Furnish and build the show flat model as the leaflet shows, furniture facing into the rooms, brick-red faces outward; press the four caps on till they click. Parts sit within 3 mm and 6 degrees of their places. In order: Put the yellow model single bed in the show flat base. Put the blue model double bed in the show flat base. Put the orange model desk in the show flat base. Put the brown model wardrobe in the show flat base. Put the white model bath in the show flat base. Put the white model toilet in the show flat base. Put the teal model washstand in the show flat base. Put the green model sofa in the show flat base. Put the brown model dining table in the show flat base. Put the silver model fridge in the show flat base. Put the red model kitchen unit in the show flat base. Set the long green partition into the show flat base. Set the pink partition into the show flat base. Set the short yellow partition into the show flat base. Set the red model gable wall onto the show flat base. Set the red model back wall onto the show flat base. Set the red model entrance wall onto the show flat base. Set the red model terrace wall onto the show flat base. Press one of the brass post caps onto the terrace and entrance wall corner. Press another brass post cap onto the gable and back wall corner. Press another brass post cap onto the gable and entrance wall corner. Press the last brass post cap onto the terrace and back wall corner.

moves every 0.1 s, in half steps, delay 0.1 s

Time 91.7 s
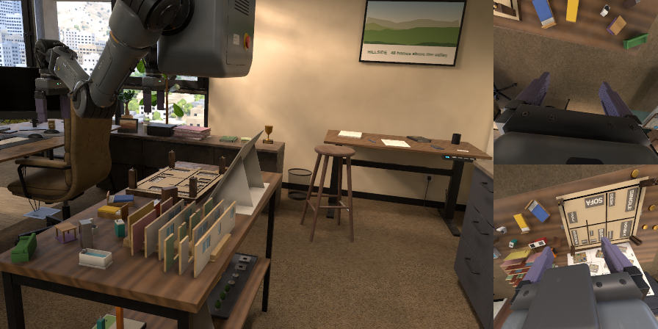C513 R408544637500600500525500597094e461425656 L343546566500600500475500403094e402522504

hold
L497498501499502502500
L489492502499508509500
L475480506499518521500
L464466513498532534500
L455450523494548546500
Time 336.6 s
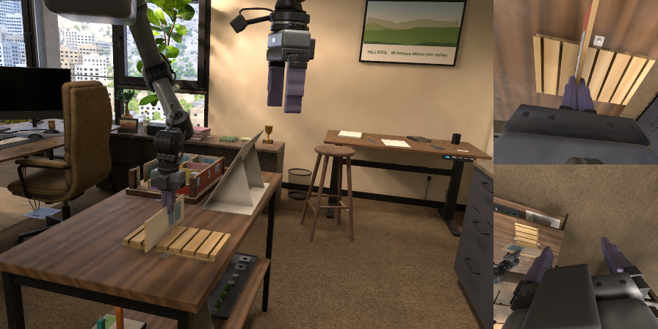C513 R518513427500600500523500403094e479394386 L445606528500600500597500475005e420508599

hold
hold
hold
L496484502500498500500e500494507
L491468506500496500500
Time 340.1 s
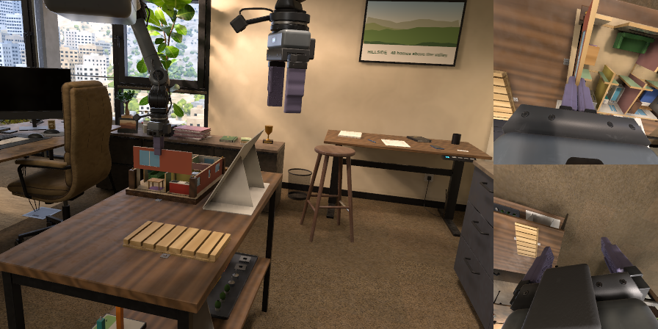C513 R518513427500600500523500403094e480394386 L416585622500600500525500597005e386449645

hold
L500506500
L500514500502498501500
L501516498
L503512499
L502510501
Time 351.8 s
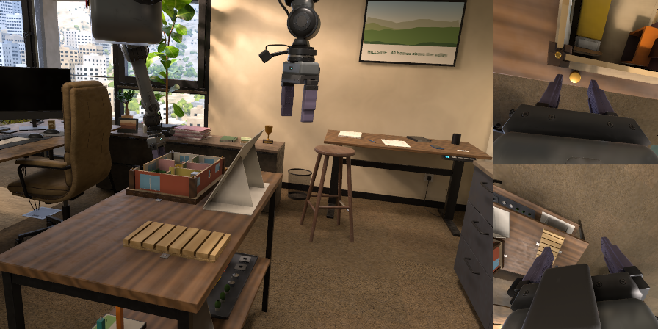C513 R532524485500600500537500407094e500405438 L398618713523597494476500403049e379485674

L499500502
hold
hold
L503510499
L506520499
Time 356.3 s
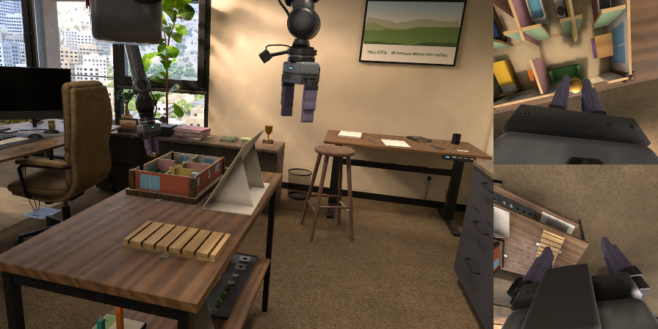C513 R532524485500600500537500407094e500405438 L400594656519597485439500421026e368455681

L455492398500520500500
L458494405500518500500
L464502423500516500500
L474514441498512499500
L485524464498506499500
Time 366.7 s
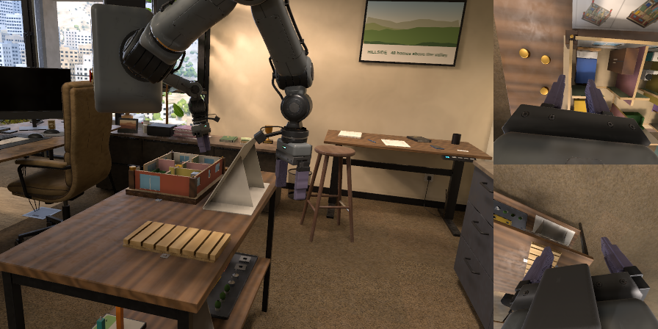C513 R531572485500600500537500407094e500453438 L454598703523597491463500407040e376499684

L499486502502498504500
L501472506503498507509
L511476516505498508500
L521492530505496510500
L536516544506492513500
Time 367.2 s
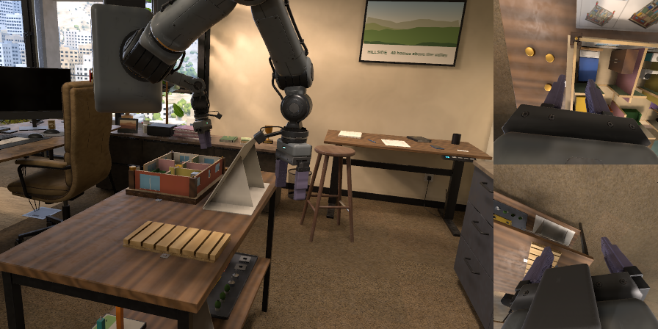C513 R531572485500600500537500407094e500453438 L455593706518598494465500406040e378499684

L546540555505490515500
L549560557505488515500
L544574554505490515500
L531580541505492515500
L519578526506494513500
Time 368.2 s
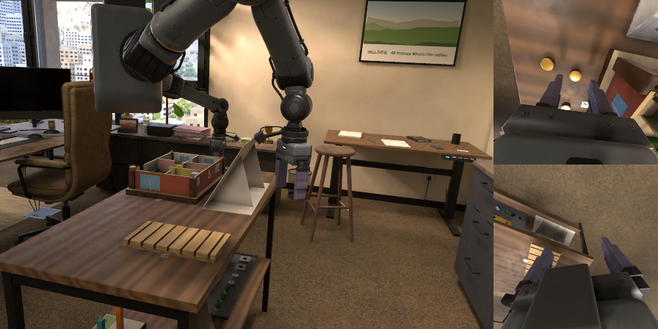C513 R531572485500600500537500407094e500453438 L469619723500600500475500403049e418521679

hold
hold
hold
L500510500
L500522500
L501532498
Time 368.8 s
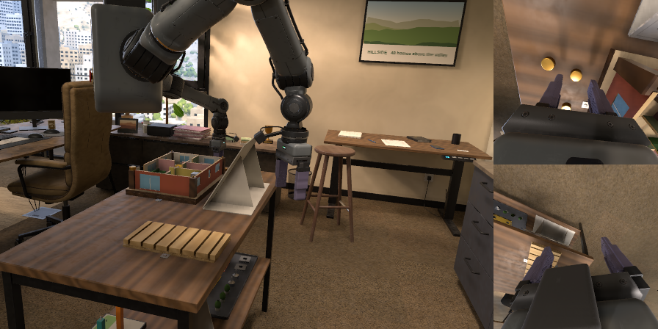C513 R531572485500600500537500407094e500453438 L468620723500600500476500403049e418522679

L501538498
L502534501
L499526502
L502512501
L500504500
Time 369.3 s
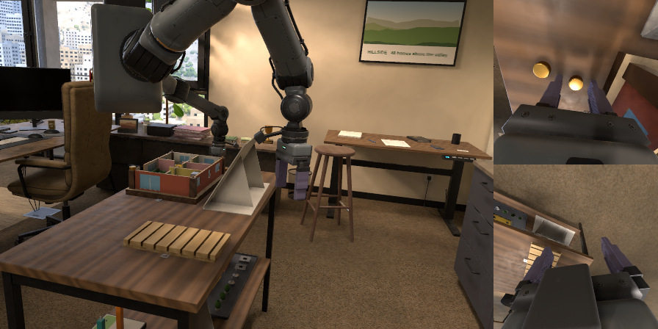C513 R531572485500600500537500407094e500453438 L468629723500600500475500403049e424526675

hold
L500500500500500500460
L500500500500500500460
L500500500500500500460
L500500500500500500460
L500500500500500500469
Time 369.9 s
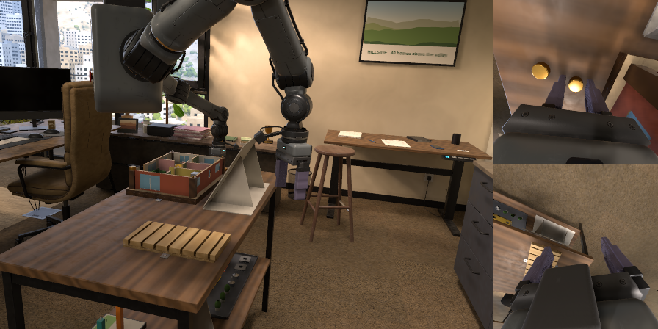C513 R531572485500600500537500407094e500453438 L468629723500600500475500403030e425526675

hold
L500496500
L500484500
L499472502
L499464502
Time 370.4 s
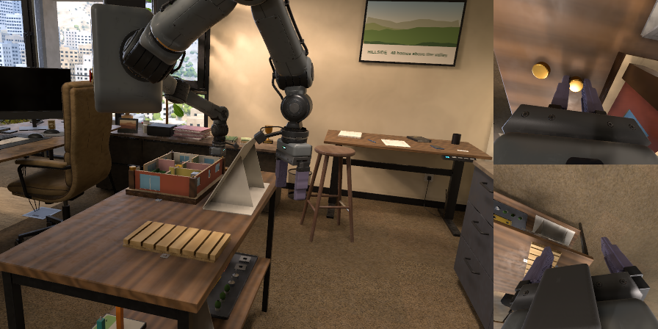C513 R531572485500600500537500407094e500453438 L469628723500600500475500403026e423525676

L500464500
L501478498500500500500
hold
hold
L500500500
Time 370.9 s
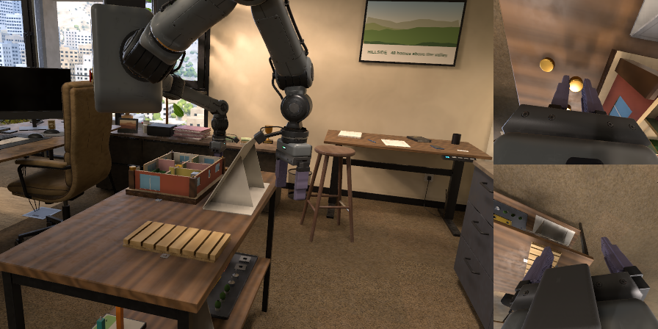C513 R531572485500600500537500407094e500453438 L468621723500600500476500403026e418522678

L500498500
L500484500
L501468498
L502446494
L503430483
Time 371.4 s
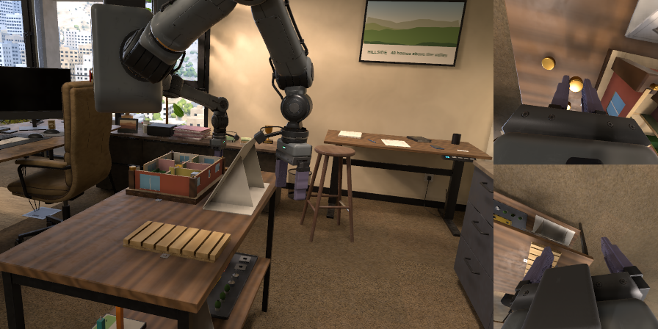C513 R531572485500600500537500407094e500453438 L469616722500600500475500403026e416521680

L510422466
L516424449e468456517
L520438435e480452516
L520456430e491460511
L518480438e497474505
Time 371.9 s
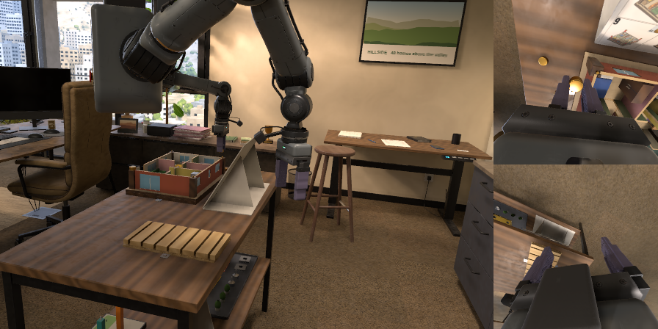C513 R531572485500600500537500407094e500453438 L472597710500600501475501403026e407510684

L513498454e499486502
L507512474e503498499
L503520488e507498500
L500516496e503498499
L502506501
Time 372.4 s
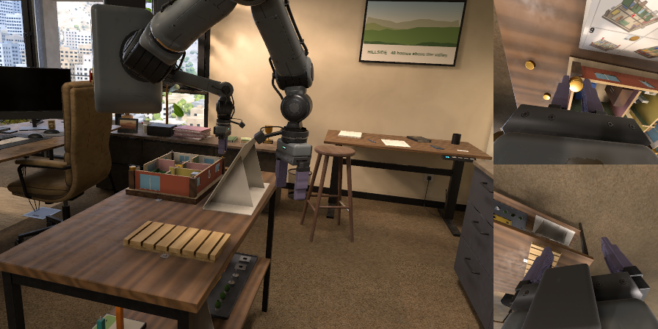C513 R531572485500600500537500407094e500453438 L475599701500600500476500403026e408507685

hold
L500500500
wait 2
L500504500
L500510500
L500512500
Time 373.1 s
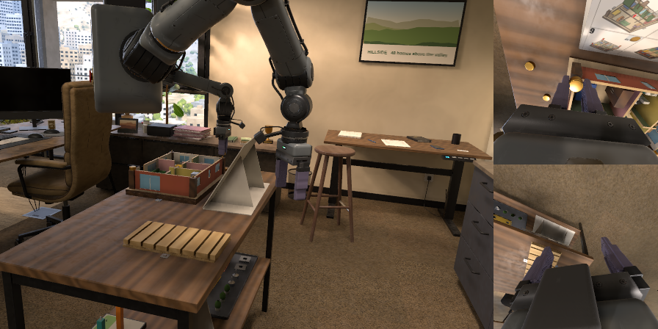C513 R531572485500600500537500407094e500453438 L475599701500600500476500403026e408507685

L500510500
L499508502
L499508502
hold
hold
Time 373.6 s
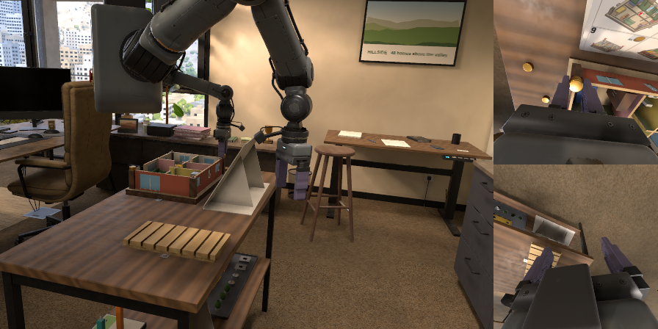C513 R531572485500600500537500407094e500453438 L475602701500600500475500403026e408508685

hold
L500506500
L500510500
L500510500
L500512500
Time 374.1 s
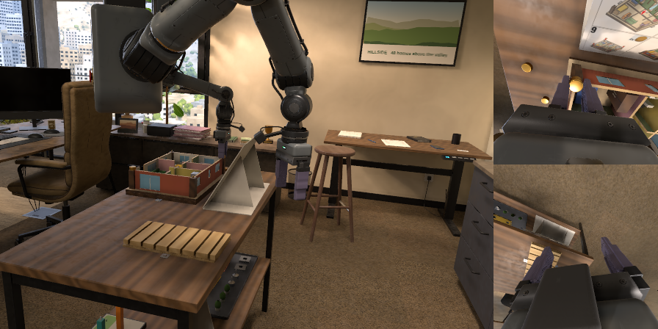C513 R531572485500600500537500407094e500453438 L475603701500600500475500403026e409508685

L500514500
R501500498
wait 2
L500506500
L500500500
L500496500
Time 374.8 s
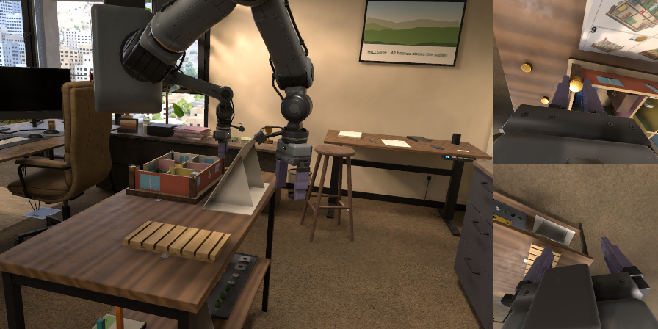C513 R531572485500600500537500407094e500453438 L475603701500600500475500403026e409508685

L500494500
hold
hold
hold
L500496500
L500498500500500500514
L500500500
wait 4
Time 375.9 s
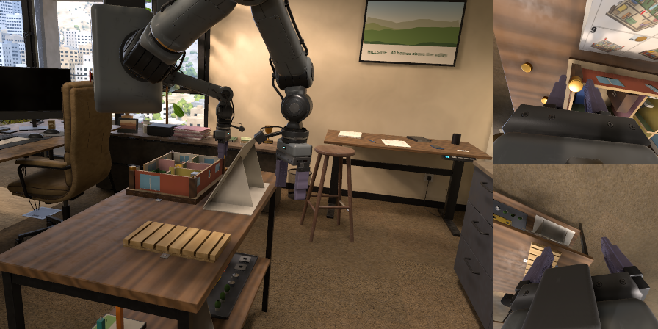C513 R531572485500600500537500407094e500453438 L475603701500600500475500403040e409508685

L500496500
L500482500499500497500
L502468501499498494509
L502458511498494492500
L503460521498488489500
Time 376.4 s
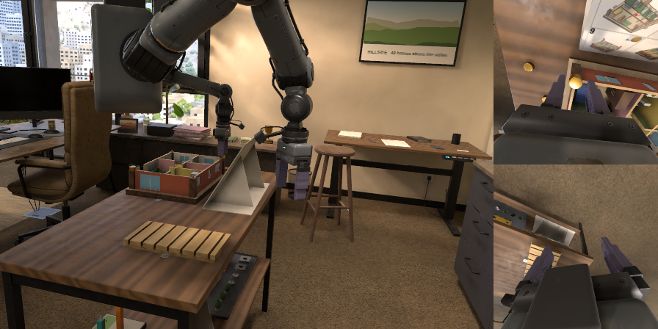C513 R531572485500600500537500407094e500453438 L475599701502600500476500403040e406507685

L504480545498474489500
L504504569498462489500
L507522587500452488500
L505532600503444488500
L504546599503444488500
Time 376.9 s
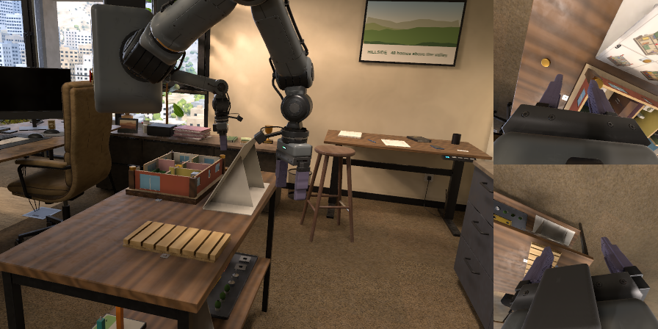C513 R531572485500600500537500407094e500453438 L476596716513599501504500400049e404506686

L504558588503452488500
L504570564505464489500
L503576540506478490500
L502562520504490493500
L500542507
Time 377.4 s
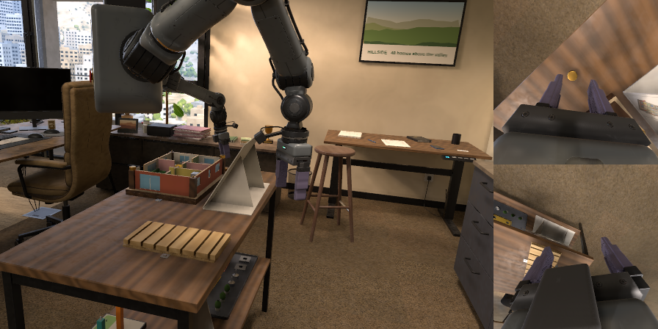C513 R532572485500600500537500407094e500453438 L477613736521597510542500409049e413515682

L501520503
hold
hold
hold
hold
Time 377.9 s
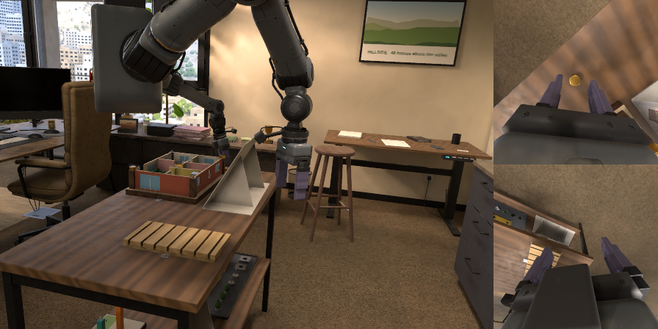C513 R531572485500600500537500407094e500453438 L477618737522597511543500410049e416518681

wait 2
L501502498
hold
L501500498
hold
L500500500500498500500
L500502500
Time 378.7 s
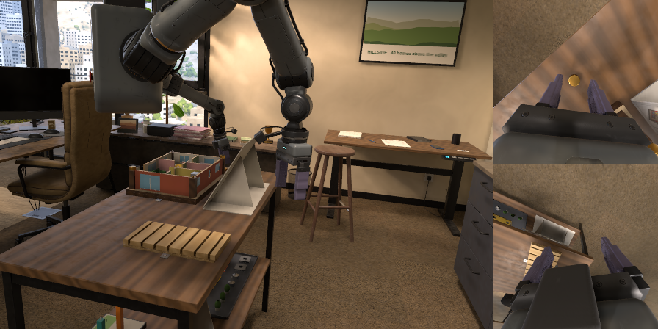C513 R531572485500600500537500407094e500453438 L477618737522597511543500410049e416519681

L500510500
L500520500
L501532498
L500538500
L500534500
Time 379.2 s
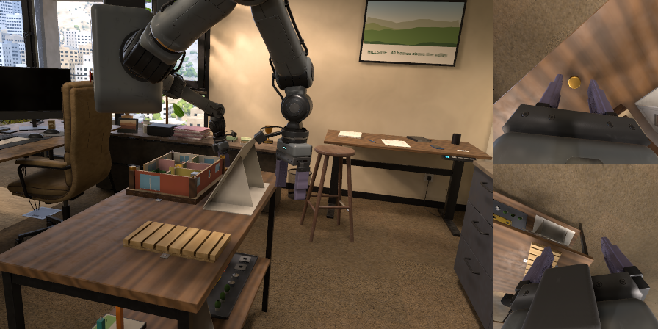C513 R531572485500600500537500407094e500453438 L477624737522597511544500410049e419521679

L500524500
L499512502
hold
hold
L500500500500500500460
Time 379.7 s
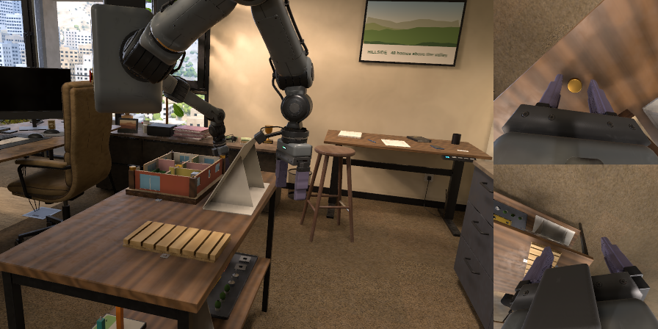C513 R531572485500600500537500407094e500453438 L477628737522597511544500410049e423524676

L500500500500500500460
L500500500500500500460
hold
hold
L500500500500500500462
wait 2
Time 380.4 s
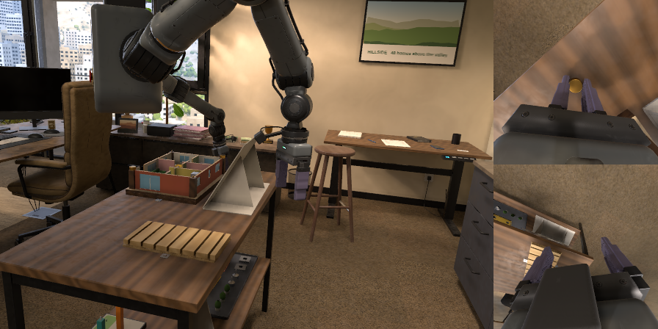C513 R531572485500600500537500407094e500453438 L477628737522597511544500410025e423524676

L500498500
L500486500
L500472500
L499464502
L500464500
L501476498
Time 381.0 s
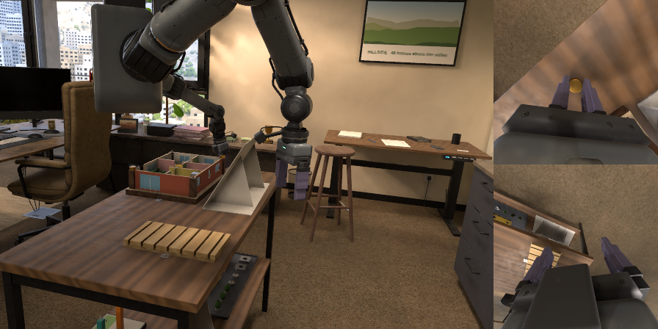C513 R531572485500600500537500407094e500453438 L477623737522597511544500410025e418521679

hold
hold
hold
L488496497500494500500
L471488494500484500500
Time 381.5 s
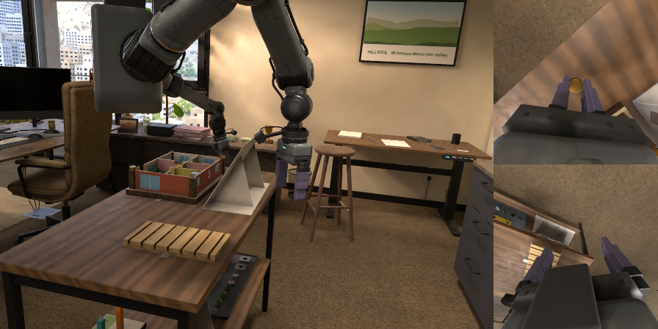C513 R532572485500600500537500407094e500453438 L477620737522597511544500410025e416520680

L446478487500474500500
L431470482500466500500
L418464479500458500500
L413462476500454500500
L409460476498454499500
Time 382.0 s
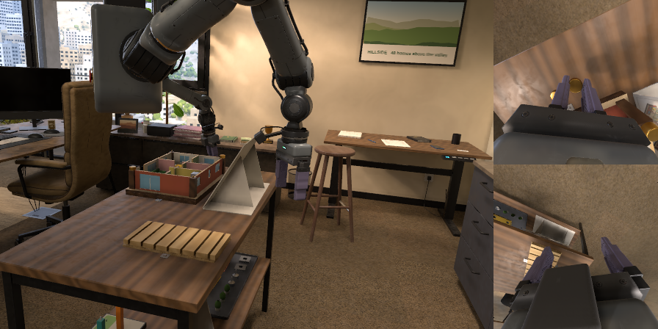C513 R531572485500600500537500407094e500453438 L459612732518597518570501429025e394512684

L407460475498452499500
L407460475497452501500
L408462473499452502500
L408462473499452502500
L407462475500452500500
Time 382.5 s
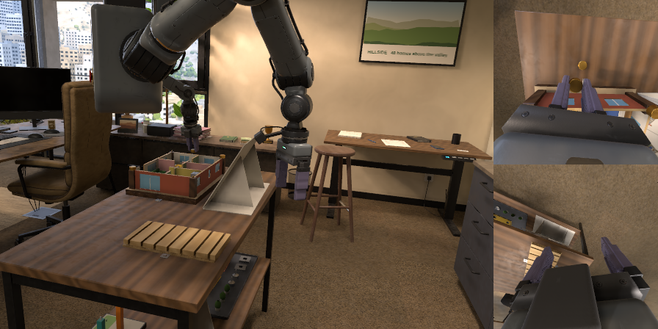C513 R532572485500600500537500407094e500453438 L434601725508597524594500467025e373496683

L411464477498454499500
L420468478497460501500e459452479
L436484481499468502500e470472484
L454502487500476500500
L474518493500486500500
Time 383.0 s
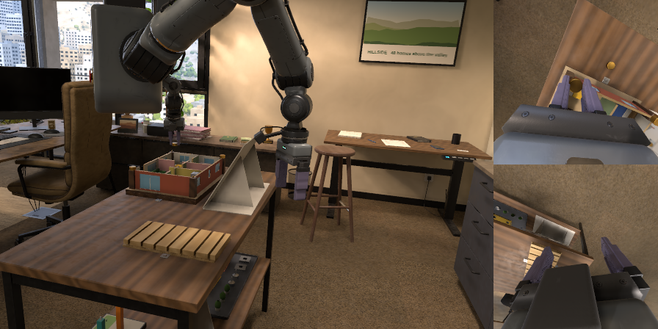C513 R531572485500600500537500407094e500453438 L413594719499597525600500503025e360481678

L488524497500494500500
L498518499500498500500
hold
L500502500
hold
L500500500
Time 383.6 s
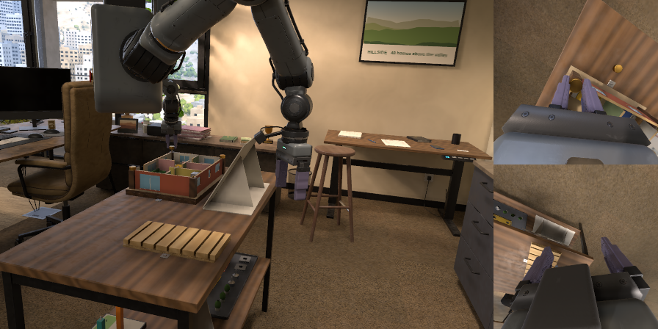C513 R531572485500600500537500407094e500453438 L410598718498597525600500508025e361482678

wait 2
L500504500
L500508500
L500512500
L500510500
L500508500
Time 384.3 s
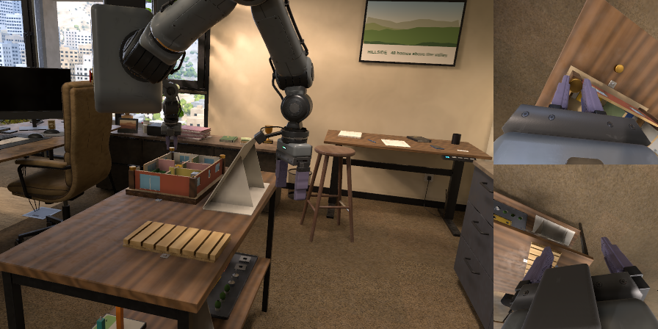C513 R531572485500600500537500407094e500453438 L410600718498597525600500508025e361483678

L500506500
hold
L500502500
hold
hold
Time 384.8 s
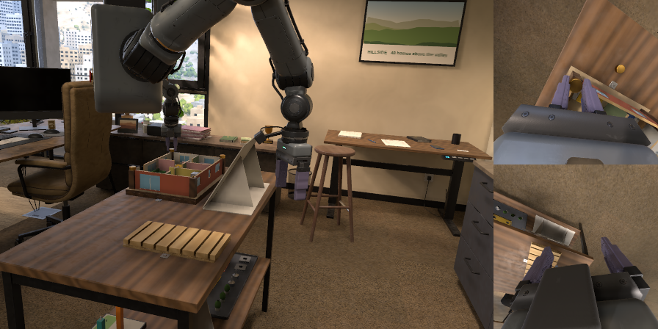C513 R531572485500600500537500407094e500453438 L410601718498597525600500508025e362483679

L501504498
L501510498
L500512500
L501516498
hold
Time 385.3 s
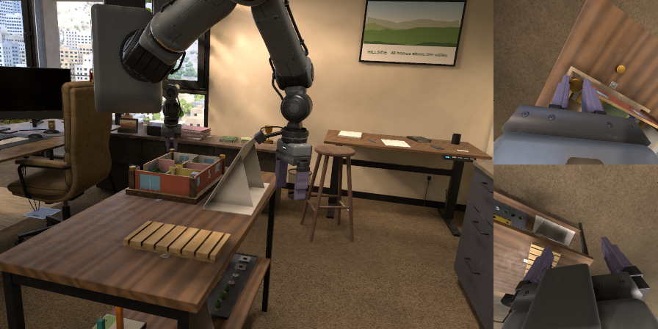C513 R531572485500600500537500407094e500453438 L410602718498597525600500508025e362484679

L499516497
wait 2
L499506497
L499500497
L501496498
L501494498
hold
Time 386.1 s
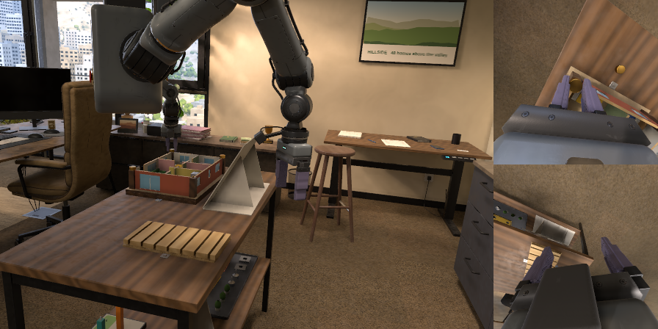C513 R531572485500600500537500407094e500453438 L410602718498597525600500508025e362484679

hold
hold
L501496498
L501498498499500502514
hold
L499500497
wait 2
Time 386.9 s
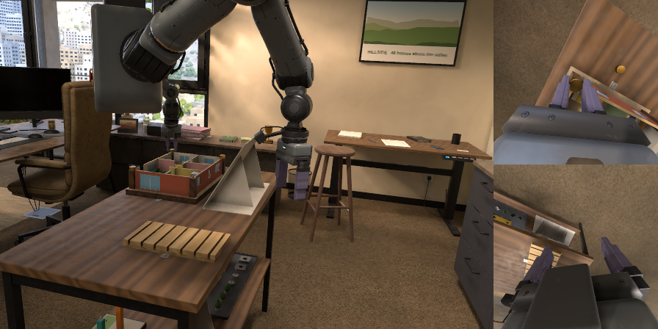C513 R531572485500600500537500407094e500453438 L410602718498597525600500508028e362484679

hold
L502496501
L502486501498500499500
L500472500497500498509
L504462500493500500500
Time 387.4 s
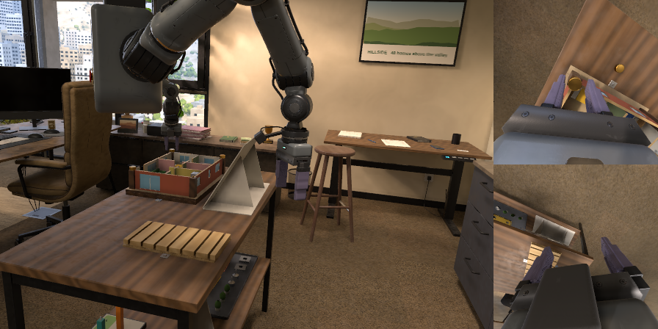C513 R532572485500600500537500407094e500453438 L411600718498597524600500508046e362483679

L514460504490500501500
L531476510489500498500
L548496518489500498500
L565514524488500500500
L578524530488500500500
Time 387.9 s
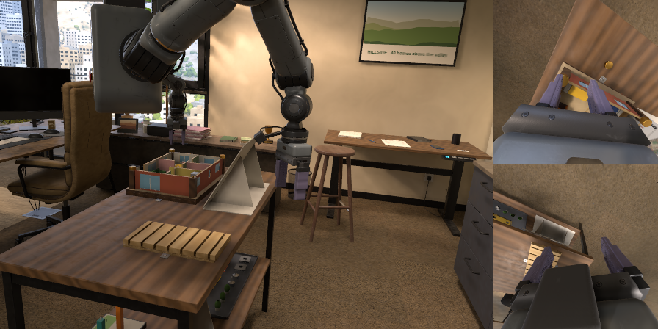C513 R531572485500600500537500407094e500453438 L418594721499599515600500508048e363484680

L583532533490500501500
L583538533491500499500
L575550528491500499500
L560564521491500499500
L539570513491500499500
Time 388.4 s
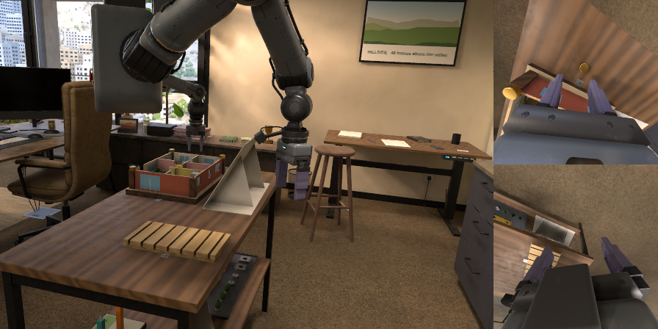C513 R532572485500600500537500407094e500453438 L440605729500600504600500508048e385505685

L521566508493500500500
L508550505
L502532504
L498516503
hold
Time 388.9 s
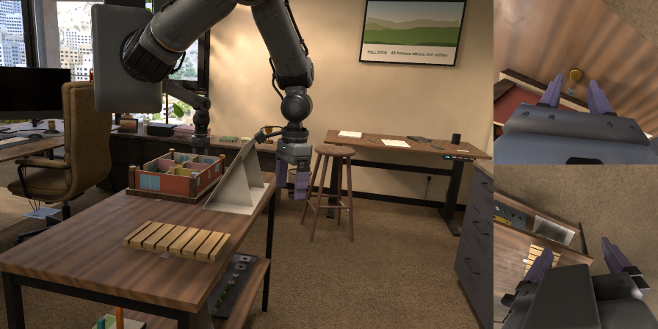C513 R531572485500600500537500407094e500453438 L444619731500600500600500508048e399517683

hold
hold
hold
L500510500
L500522500
L498534499
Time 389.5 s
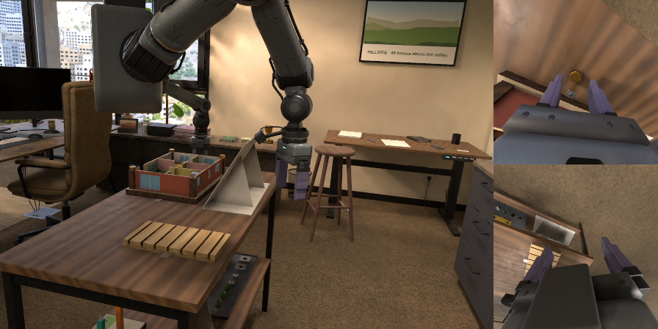C513 R531572485500600500537500407094e500453438 L444620731500600500600500508048e400518683

L500538500
L500534500
L500526500
L500514500
hold
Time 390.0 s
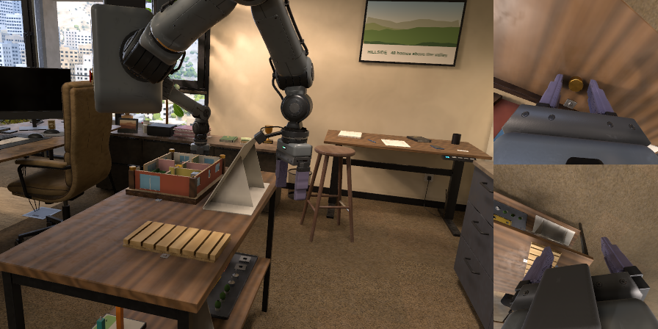C513 R531572485500600500537500407094e500453438 L444629731500600500600500508048e405523681

hold
L499498502500500500460
L499500502500500500460
L500500500500500500460
hold
hold
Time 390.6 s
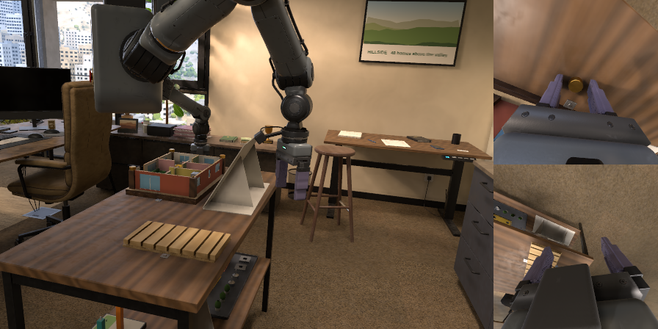C513 R531572485500600500537500407094e500453438 L444629731500600500600500508048e405523681

L500500500500500500460
hold
hold
L500498500
L500486500
L499470502
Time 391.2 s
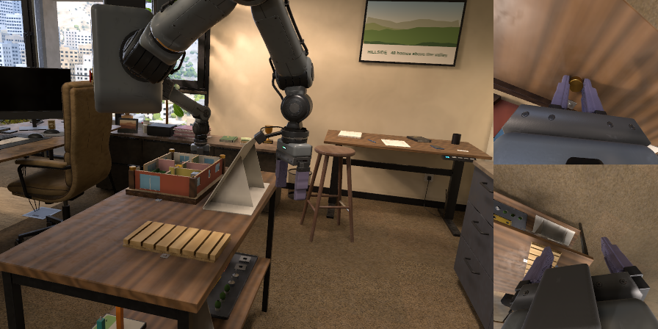C513 R531572485500600500537500407094e500453438 L444629731500600500600500508026e405523681

L499462502
L500464500e484474511
L501478498
hold
hold
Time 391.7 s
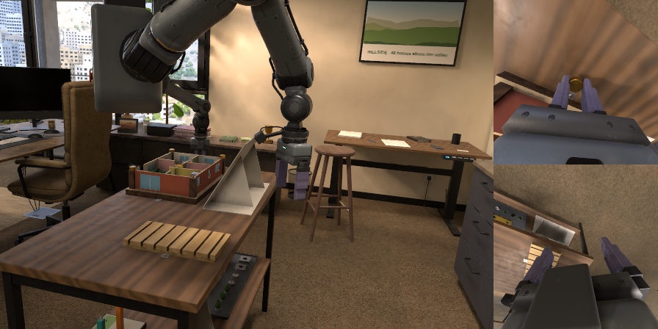C513 R531572485500600500537500407094e500453438 L444621731500600500600500508026e400517683

hold
L502484501
L501466498
L499444490
L502430475
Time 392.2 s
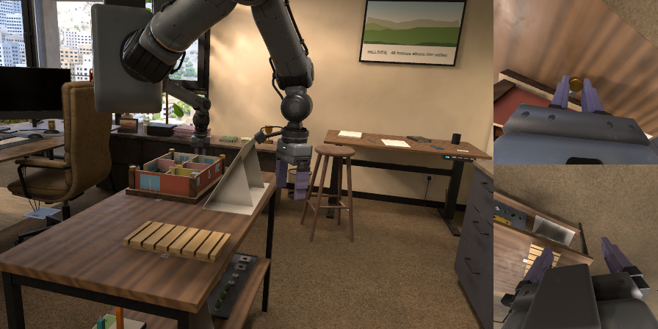C513 R532572485500600500537500407094e500453438 L444617731500600500600500508026e399515684

L504428453
L504436429
L504456411
L505476402
L506488397
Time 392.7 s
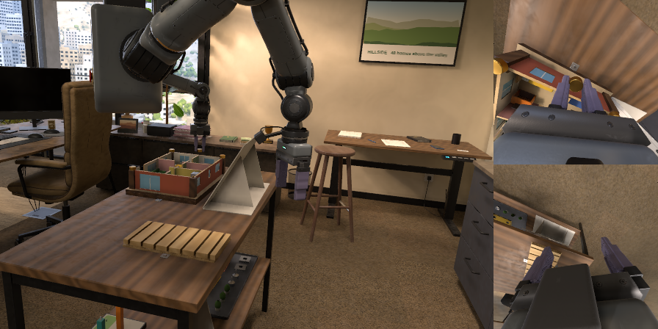C513 R531572485500600500537500407094e500453438 L445600716500600501600500508026e385505685

L507492396
L507494396
L507492396
L506492397
L506494397
